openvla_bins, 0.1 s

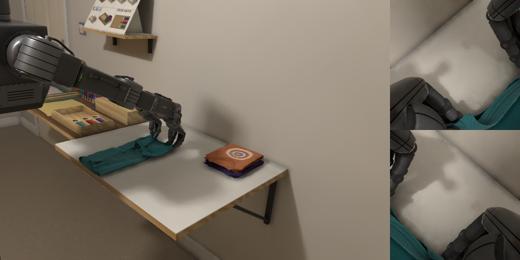R -107 63 1456, -29 91 30, 56 -9 83, 0, tips 12 31 105, 18 43 106, 1 43 106, -11 41 103, -24 43 92. L -194 30 1528, -11 99 13, -78 0 -63, 0, tips 10 -35 104, 18 -44 106, 3 -48 104, -11 -41 102, -24 -43 92. Base. Camera 1385, 7 -93 -35

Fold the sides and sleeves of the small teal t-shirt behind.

128 128 128 128 128 128 64 128 121 129 127 132 128 127 130 128 129 130 128 130 130 127 128 128 128 128 128 128 67 127 135 129 128 123 130 128 125 129 128 125 127 129 125 127 128 128 128
